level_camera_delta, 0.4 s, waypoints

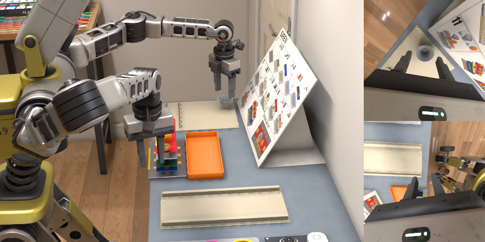R -108 756 1230, 0 100 0, -95 0 -30, 34. L 104 848 1798, 0 100 0, 57 0 -82, 62. Base. Camera 912, -2 47 88, 100 5 0

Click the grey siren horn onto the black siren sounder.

R500500500 L501527498500499500500 B500500500
